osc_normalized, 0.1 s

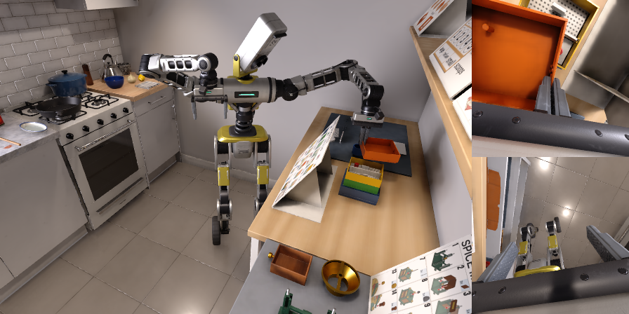R 365 -172 1185, 0 0 -100, 0 -100 0, 110. L 406 471 1065, 19 -7 -98, -30 -95 1, 2. Base. Camera 1391 -141 1632, -84 6 -53, 7 100 0

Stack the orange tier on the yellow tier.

[0.000, 0.000, 0.000, 0.000, 0.000, 0.000, -1.00, 0.100, -0.059, -0.012, -0.012, -0.006, -0.088, 1.00, 0.000, 0.000, 0.000]
